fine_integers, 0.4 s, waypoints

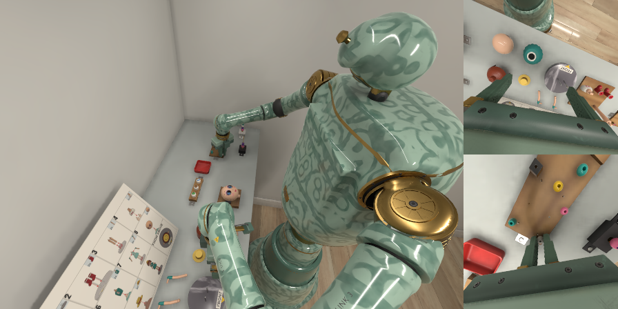R 378 -400 871, 0 0 -100, -80 -61 0, 13. L 371 178 1006, -1 0 -100, 0 100 0, 110. Base. Camera 359 430 1675, -3 -72 -70, -100 -1 5
37766,-40048,87129,-28130,13941,40,1270,37139,17783,100572,-4,-31328,-62,11000,0,0,0

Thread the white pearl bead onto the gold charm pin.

37087,-40283,91700,-27179,15717,10,39,37111,17793,100573,0,-31413,2,11000,1,-2,-3
